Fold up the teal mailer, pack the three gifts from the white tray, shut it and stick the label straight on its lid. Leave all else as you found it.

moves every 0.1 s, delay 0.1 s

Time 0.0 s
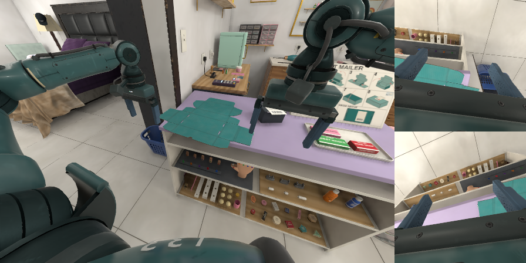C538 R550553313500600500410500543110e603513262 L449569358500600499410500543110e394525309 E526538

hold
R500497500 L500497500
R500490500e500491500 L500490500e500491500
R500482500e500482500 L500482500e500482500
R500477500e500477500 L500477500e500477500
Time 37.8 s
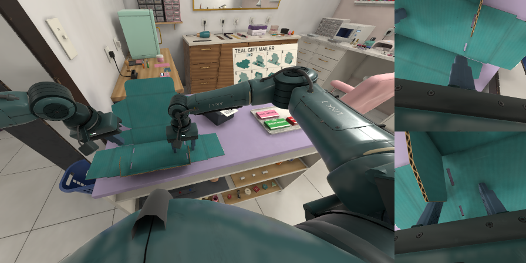C546 R487614335500600500402500481065e559540328 L431589327512595527404518480000e375526257 E486546

L471502534491502496500e512502520
L470511527499500497500
L468519523506499498500
L468526520509498498500
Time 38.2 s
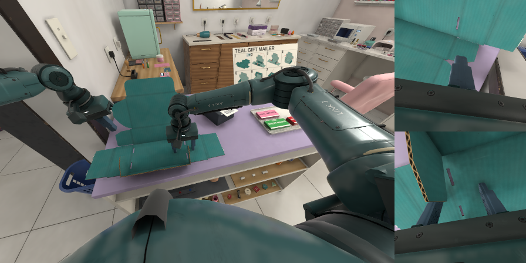C546 R487614335500600500402500481065e559540328 L416591342520597517405523481000e378530263 E486546

L471529520510497499500
L481533521508498500500
L493533521506498501500
L500521514503499501500
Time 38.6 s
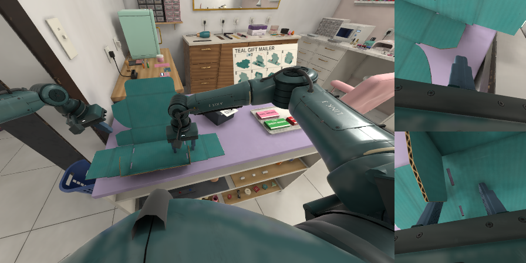C546 R487614335500600500402500481065e559540328 L406602349520594528405526481000e378536263 E486546

L500508506
hold
hold
L515500503
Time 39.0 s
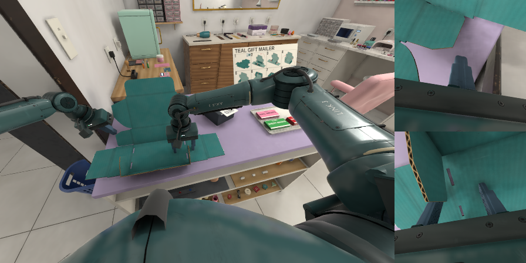C546 R487614335500600500402500481065e559540328 L406607353519593531405526481000e379539265 E486546

L527499502e506494509
Re500503500 L520494490497501502500e501488501
L506489475495501505500
L507488468494501505500
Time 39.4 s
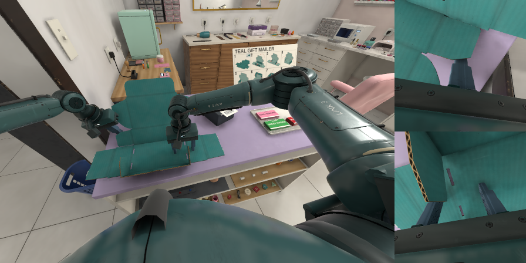C546 R487614335500600500402500481065e558539328 L413604348516595528404522481000e379535265 E486546

L517492468494501504500
L532497472494501503500
L543503478494501503500
L540507487494501502500e514494519
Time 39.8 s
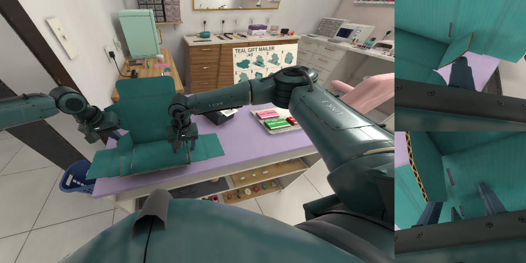C546 R487614335500600500402500481065e559539328 L425602336511597520403515480000e379531265 E486546

L533510495495501500500
L528512505497501499500
L525513514
L519513520
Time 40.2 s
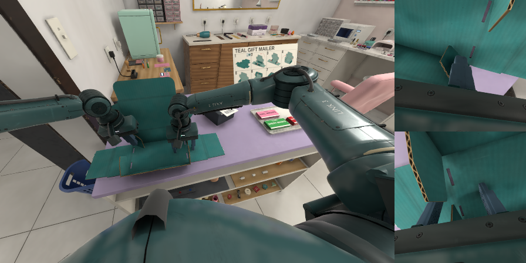C546 R487614335500600500402500481065e559539328 L438606338511598515403514481000e386532274 E486546

L511511521
L505507514
hold
hold
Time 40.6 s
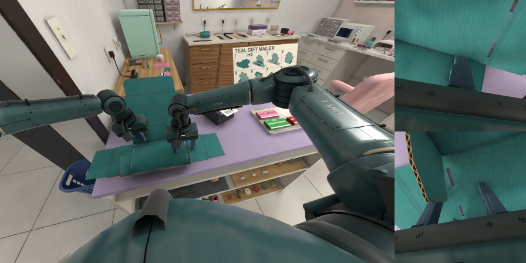C546 R487614335500600500402500481065e559539328 L441609343511598515403514481000e390534278 E486546

L499497501499500499500
L496475504496500499500
R500505500 L494454505493501499500e504478501
R500484501 L492453503493501499500
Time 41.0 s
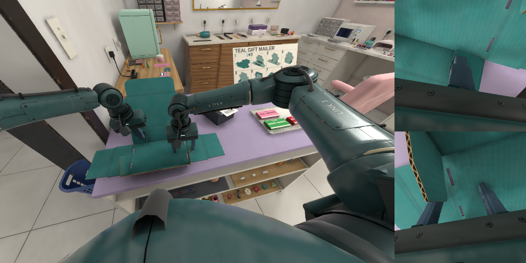C546 R487614335500600500402500481065e559539328 L440601344512599512403514480000e391533278 E486546

R501460502 L487467497495501500500
R500446503 L477481488500500503500
R501450502500501500500 L467491480504500506500
R502466502500511499500 L457497473505500507500
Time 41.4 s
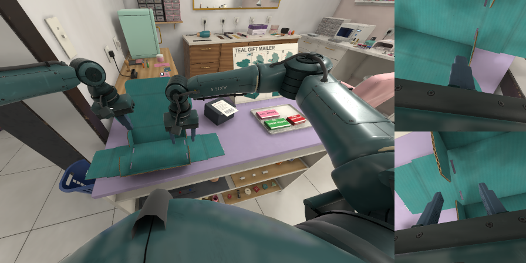C546 R487597336500600500402500481064e561533327 L432589340510599508403511481000e389525275 E486546

R503484501500522499500 L451499469505499508500e470495458
R503494501500530500500 L451503469505499508500e473496456
R503497500500534500526e502493499 L455507472503500506500
R502498500500536500500 L458518477497500503500
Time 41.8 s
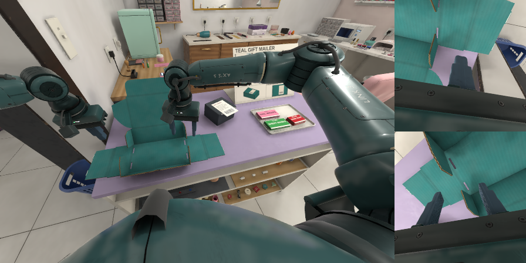C546 R489590336500600500401500516065e562527327 L412589327499599516402502480000e376524257 E486546

R502498501500537500500 L459529480492500500500
R502499502500536500500 L459538481489500498500
R503499501500535500500 L461538482490500498500
R503498500500536500500e504493498 L475524488494500499500
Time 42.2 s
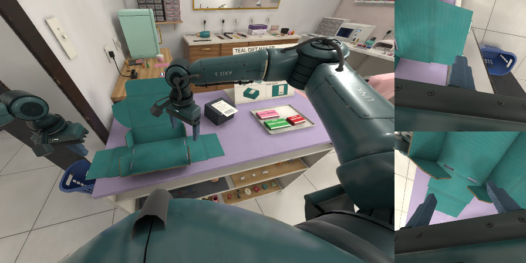C546 R490589336500600500424500565090e563526326 L394602318500600504402500481000e371530247 E486546

R503498500500537501500
R503498501500537500500
R503498501500533500500
R501499500500520500500
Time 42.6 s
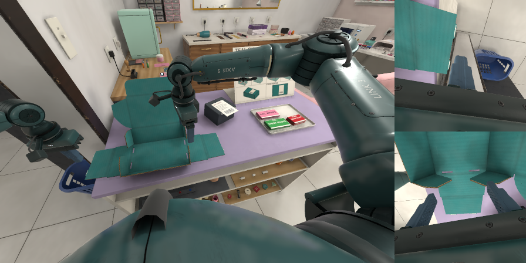C546 R491588337500600500469500595090e564523326 L390606316500600500402500481000e370532246 E486546

R501500500
R500501500500501500500
hold
R500500500
hold
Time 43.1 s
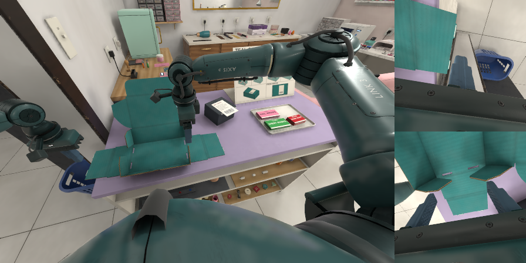C546 R491587337500600500480500598090e564523325 L390606316500600501402500481000e370532246 E486546

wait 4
R499509500500500500511
R498518501500500500503
R498518501
R499512500500500500477
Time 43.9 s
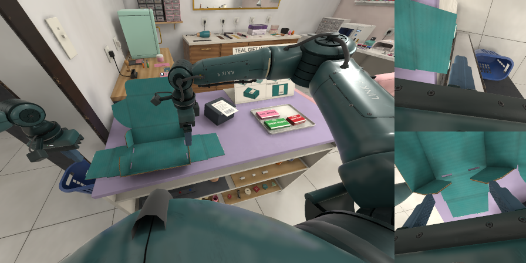C546 R491591337500600500480500598101e563524326 L390606316500600501402500481000e370532246 E486546

R500508499
R500507500500500500480
R500507500
R500507500500500500482
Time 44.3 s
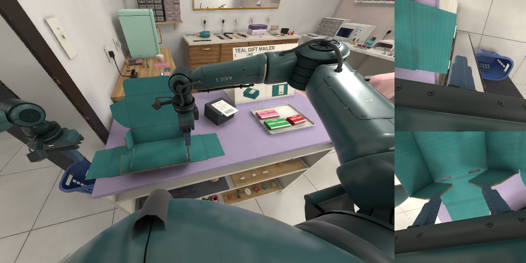C546 R490595337500600500480500598065e563526326 L390606316500600501402500481000e370532246 E486546

R500508499
R500508499500500500484
R500509499
R500509499500500500486
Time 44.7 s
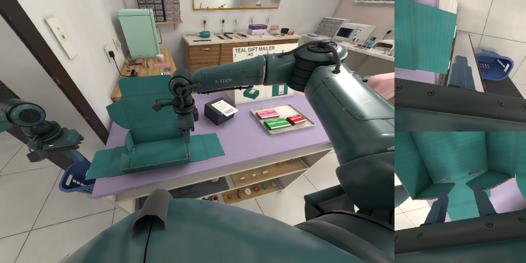C546 R490596337500600500480500598038e563527327 L390606316500600501402500481000e370532246 E486546

R500510499
R500510499499499500490
R500511499
R500510499
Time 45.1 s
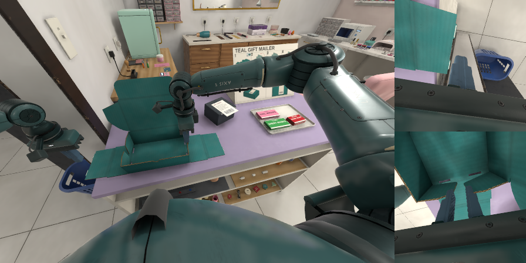C546 R490598337500600500480500598016e562528327 L390606316500600501402500481000e370532246 E486546

R501513499
R501515499
R501515499
R501514499499500499500 L499501501499500500500
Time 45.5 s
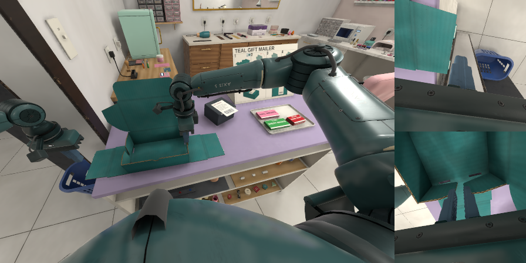C546 R490599338499600501480499598013e562529327 L390606316500600501402500481000e370532246 E486546

R501514499
hold
R501514499499500500495 L500504501500500497500
R501515499 L501517501503500485500
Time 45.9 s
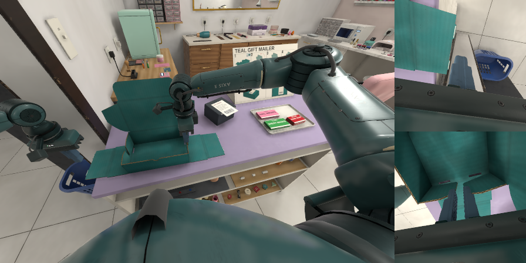C546 R490599338499600501480499598013e562529327 L390606316501600500402501481000e370532247 E486546

L501529501505500472500
R501512498 L500531501506499468500e496522488
L503526503506499470500e499521494
L513518505506500476500e501518500
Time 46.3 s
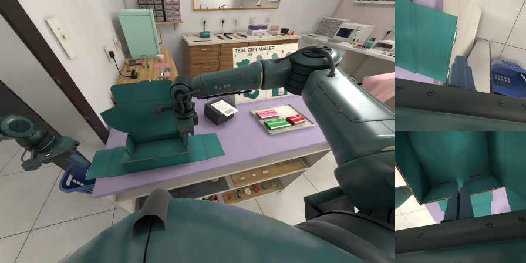C546 R490600337499600501480499598001e562529327 L391617316538592507410538481000e369542242 E486546

R502512498 L520509505504500481500
L516491504502500490500
L507477502
L505470501
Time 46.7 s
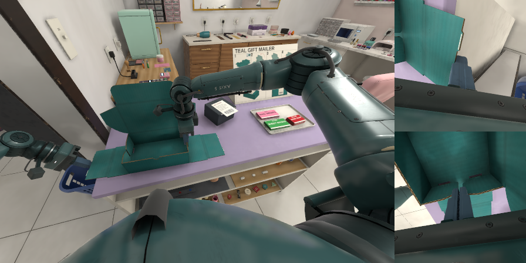C546 R490600337499600501480499598001e562529327 L397619317557581512420558484000e369545242 E486546

L506471501500500498500
L512476502502500490500
R501512498 L519480504503500483540
L522479505503500482540
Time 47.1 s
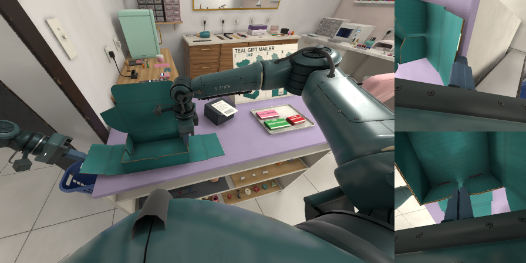C546 R490600337499600501480498598001e562529327 L400607318562577513424564485000e368542239 E486546

L522477506503500485540
L520481505502501489540
L519487504501501493540e500497502
Re498502500 L518493503500500496540
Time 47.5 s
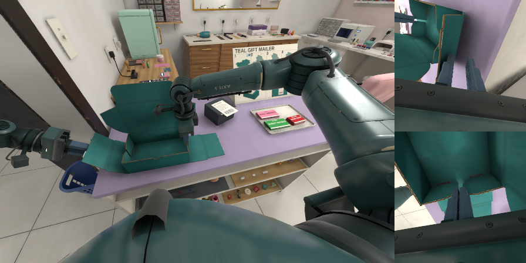C546 R490600337499600501481498598001e562530327 L410597320578560516441580488031e368543240 E486546

L518495504500500497537
L518498504501499497500
L519501505503497496500
L520503505504495496500
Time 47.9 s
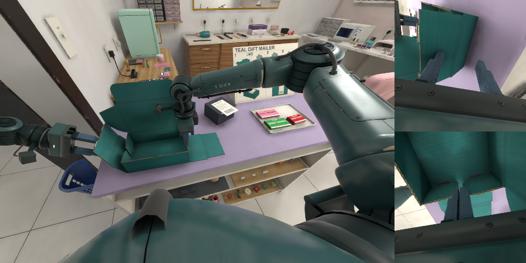C546 R490599337499600501481499598001e562528327 L418594322581556518445583489067e368543240 E486546

L519504504504495496500
L512503503502497498500
hold
hold
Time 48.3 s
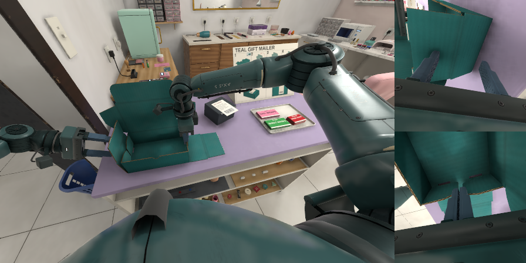C546 R490599337499600501481498598001e562528327 L424595323582551525450586490072e368544239 E486546

hold
hold
hold
L500502502
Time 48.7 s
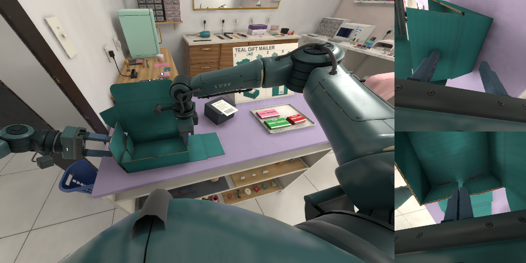C546 R490599337499600501481498598001e562528327 L424595323582551525450586490072e368544239 E486546

hold
hold
hold
L510501507502495505492
L518500512503492511488
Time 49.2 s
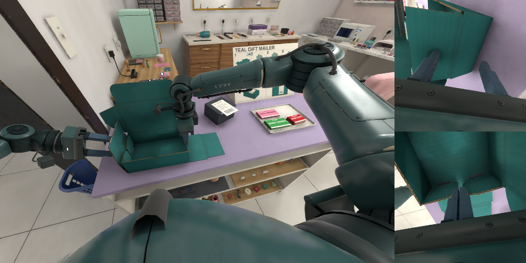C546 R490599337499600501481498598001e562528327 L424596323582551525450586490072e368545239 E486546

L518499510502492516500
L512500507501494519500
L511501507501495520500
L512503506501495520496
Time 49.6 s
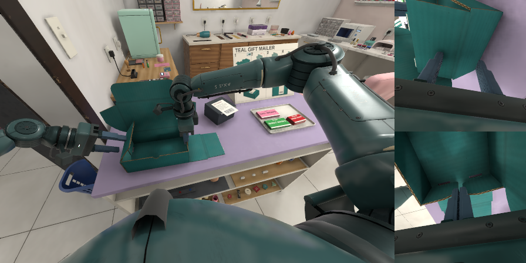C546 R490599337499600501481498598001e562528327 L431595327563569536431571486060e369537242 E486546

L511504506502496520500
L509505505502497521500e511474525
L507506505501496521500
L506507505502496522492
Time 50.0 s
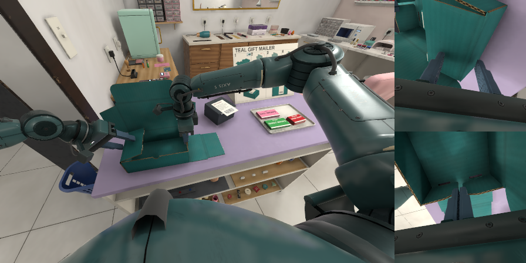C546 R490600337499600501481498598001e562528327 L435597329538583541414548483056e372527251 E486546

L502511505504496524500
L500514506507497524488
L497516507508497521500
L497518507508498516500
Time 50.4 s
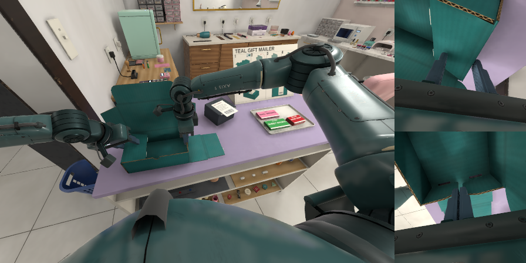C545 R490600338499600502481498598001e562528327 L435600331504587550403516480040e379523263 E486546

L498519506507499513500
L498519503506500510500
L499513502504500505500
hold
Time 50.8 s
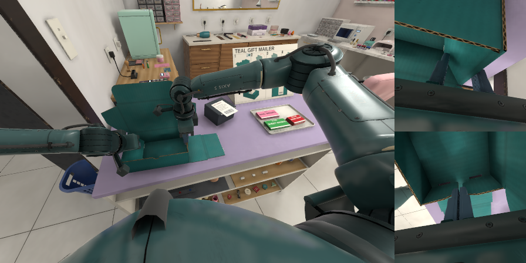C546 R490600337499600501481498598001e562528327 L434606333488580559402500480038e383527269 E486546

hold
hold
R502505499 L494502500499500500490e497497496
R502498499 L491502499499500500490e496497494
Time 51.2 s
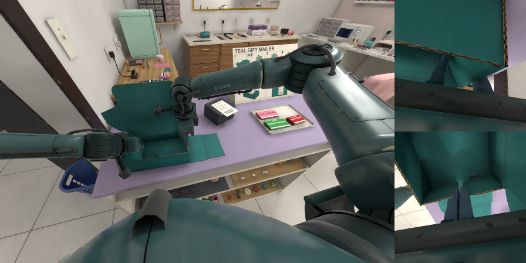C546 R490600337499600501481499598001e562528327 L434606333488579560402500480038e382527268 E486546

R502497499 L490500499500500500464
L493498499
R500500499 L496497500
L498498500499499501500
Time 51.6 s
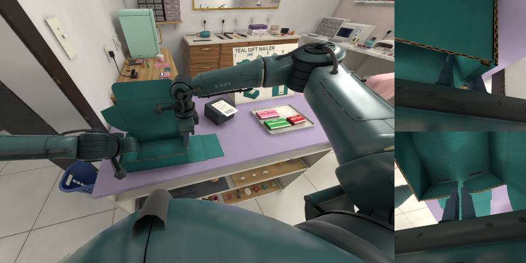C546 R490599337500600500480500598006e562527326 L432606332489580560402501481021e381527265 E486546

L499499500
R500501500
hold
hold
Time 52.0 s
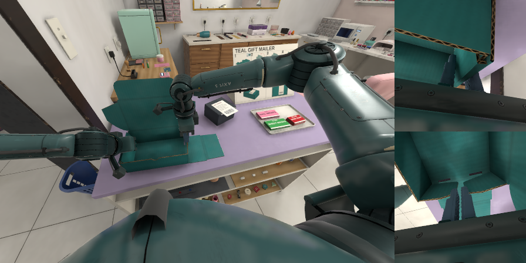C546 R490599337499600500480500598006e562527327 L431605332489580559402501480016e380526265 E486546

hold
L500500500
L500499500
hold
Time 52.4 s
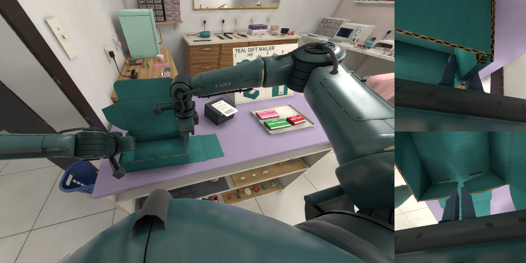C546 R490599337499600500480500598006e562527326 L431605332489580559402501480015e380526265 E486546

hold
hold
hold
hold
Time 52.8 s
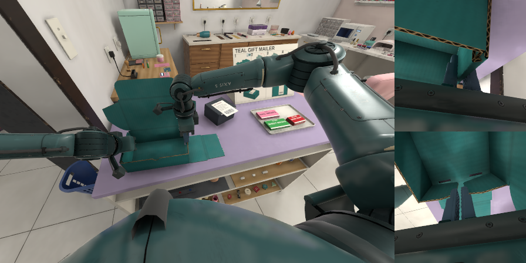C546 R490599337499600500480500598006e562527326 L431605332488580559402500480010e381526265 E486546

L499505499500500503508
L498511498499500506500
L497515499498500507500e506511510
L496515499498500508500e505516509
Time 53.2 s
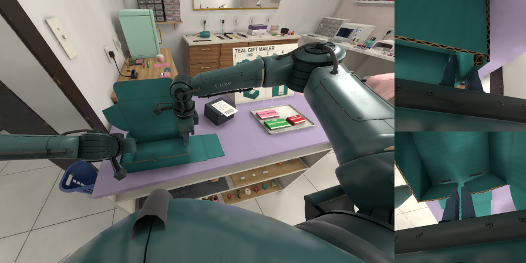C546 R490599337499600500480500598006e562527326 L430608331483580558402494480018e382528268 E486546

L497516499e504515507
L497519499
L497519499
L496518499
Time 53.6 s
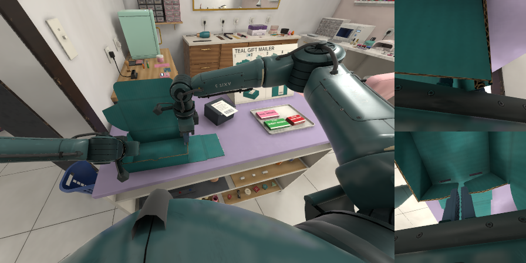C545 R490599337499600501480499598005e562527327 L430610332481580557402490482019e382531270 E486546

L496517499
hold
L496515500502499502482
L498508502503499499500
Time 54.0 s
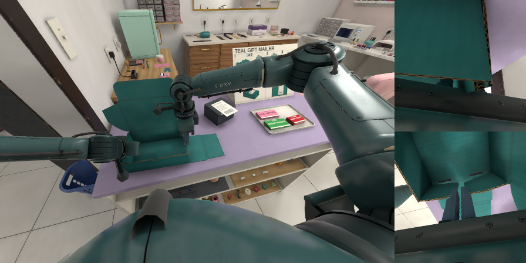C546 R490599337499600501480499598005e562527327 L430610332481581556402490482018e382530270 E486546

L500501504504500496500
L500498504504500497500
L499497504
hold
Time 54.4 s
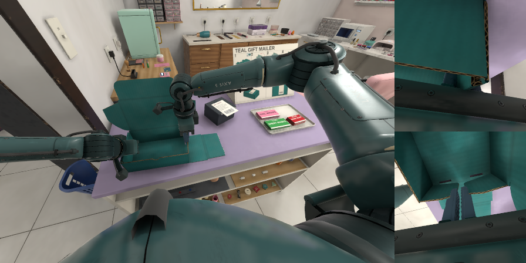C546 R490599337499600500480500598006e563527327 L431610332487582556402497481009e381531267 E486546

hold
hold
hold
L498505501
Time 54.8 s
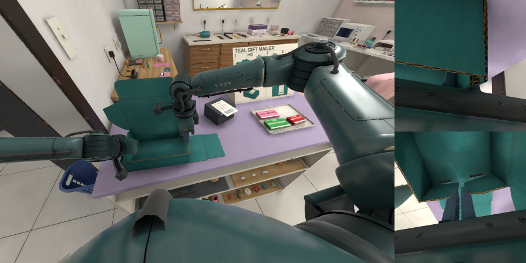C546 R490599336499600500480500598006e562527327 L431609332487581557402497482009e381531267 E486546

L498510501
L498514500
L498518500
L498519500
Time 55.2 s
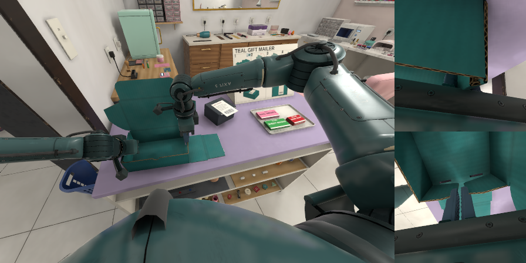C546 R490599337499600501480499598005e562527327 L431610333487581557402497482009e381532267 E486546

Le503509506
Re501502500
hold
hold
